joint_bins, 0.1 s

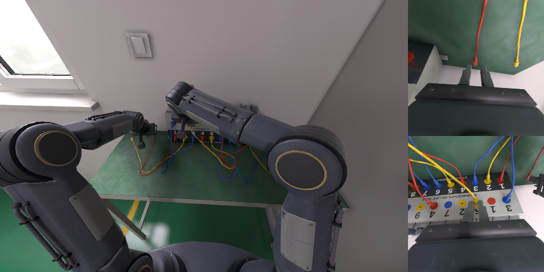R joints -47 39 1 66 -42 67 55, 538 95 977, 57 1 -82, -1 100 1, 11. L joints -8 22 -18 91 -22 31 12, 596 331 851, 56 10 -82, -17 99 0, 22. Torso joints 312. Base. Camera 57 7 1334, 75 5 -66, 6 -100 0

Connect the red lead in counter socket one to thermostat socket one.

129 128 128 129 128 126 128 1 129 130 128 127 129 127 127 50 128 128 128 128
